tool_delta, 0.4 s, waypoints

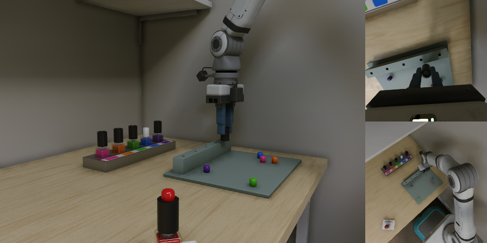R 115 142 834, 1 100 -1, 67 0 74, 23. Camera 225, 0 14 99, 100 -1 0

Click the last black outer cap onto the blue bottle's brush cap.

R629421475500501500477
